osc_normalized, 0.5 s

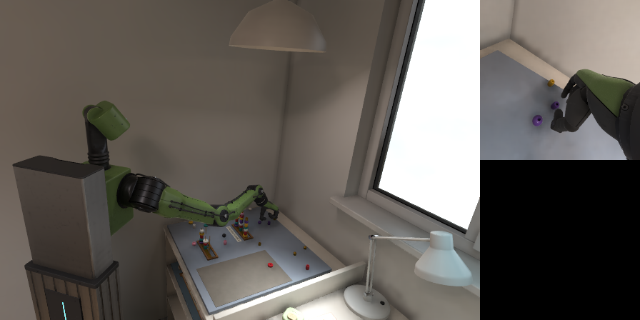R 644 -534 805, 1 -2 -100, 61 -79 2, 17, tips 17 24 106, 17 69 107, 6 44 74, -10 40 66. Base. Camera -731 -674 1624, 92 22 -33, 25 -97 7

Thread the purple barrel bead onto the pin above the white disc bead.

[0.022, -0.035, -0.127, -0.005, -0.010, 0.037, 0.63, 0.000, 0.000, 0.000, 0.000, 0.000, 0.000, 0.000, 0.000, 0.000, 0.000, 0.000, 0.000, 0.000, 0.000, 0.000]
